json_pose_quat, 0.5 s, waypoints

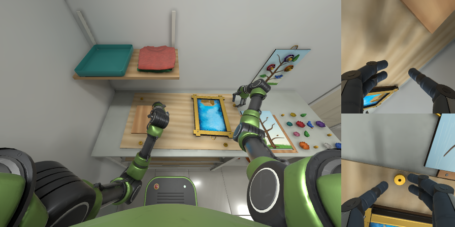R 691 -518 845, -1 0 -100, -96 -27 0, 36, tips 0 -27 146, 12 26 147, -12 26 147. L 578 46 900, 54 -18 -82, 78 48 40, 38, tips 0 28 145, 12 -27 147, -12 -27 146. Base. Head 0 55. Camera 106 -2 1538, 57 0 -82, 0 -100 0
{"right": {"position": [0.691, -0.518, 0.845], "rotation": [0.001, 0.798, -0.603, -0.003], "gripper": 0.036, "thumb": [0.000, -0.027, 0.146], "index": [0.012, 0.026, 0.147], "middle": [-0.012, 0.026, 0.147]}, "left": {"position": [0.578, 0.046, 0.900], "rotation": [0.292, 0.504, 0.810, 0.067], "gripper": 0.038, "thumb": [0.000, 0.028, 0.145], "index": [0.012, -0.027, 0.147], "middle": [-0.012, -0.027, 0.146]}, "base": [0.000, 0.000, 0.000], "head": [0.002, 0.961]}

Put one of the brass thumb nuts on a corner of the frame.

{"right": {"position": [0.690, -0.518, 0.824], "rotation": [0.001, 0.798, -0.603, -0.002], "gripper": 0.037}, "left": {"thumb": [0.000, 0.027, 0.145]}, "head": [0.001, 0.960]}
